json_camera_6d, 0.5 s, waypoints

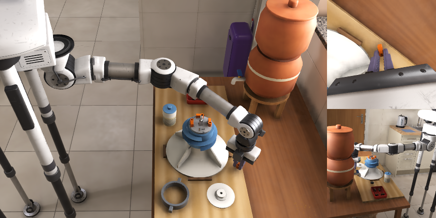R 283 211 1236, -1 70 72, 78 46 -43, 12. Camera 1078, 1 -70 -72
{"arm": {"position": [0.283, 0.211, 1.236], "rotation": [0.627, -0.555, 0.547, 0.779, 0.456, -0.430], "gripper": 0.012}}

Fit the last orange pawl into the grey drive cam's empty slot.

{"arm": {"position": [0.223, 0.091, 1.141], "rotation": [0.831, -0.392, 0.394, 0.556, 0.603, -0.572], "gripper": 0.008}}
